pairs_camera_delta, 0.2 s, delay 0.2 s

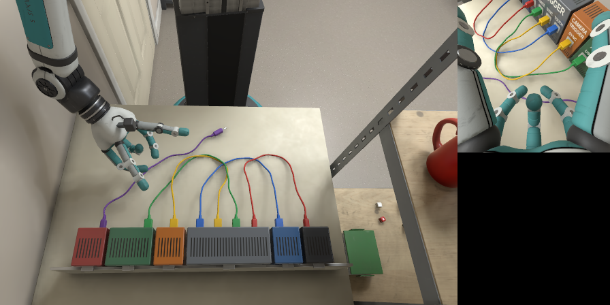R -187 19 704, 55 65 52, -83 40 38, 95, tips 0 -124 123, 112 -36 129, 12 17 147, 13 -17 93, -19 -6 147. Base. Camera 756, 6 -43 -90

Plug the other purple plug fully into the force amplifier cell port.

position x=+34 y=-24 z=+17 rotation rx=+1.4 ry=-7.2 rz=-15.7 grip=+1 thumb thumb_x=+0 thumb_y=+0 thumb_z=-1 index index_x=+0 index_y=+0 index_z=+0 middle middle_x=+0 middle_y=+0 middle_z=+0 ring ring_x=+0 ring_y=+0 ring_z=+0 little little_x=-1 little_y=+0 little_z=+0 | base forward=+0 left=+0 turn_left=+0.0
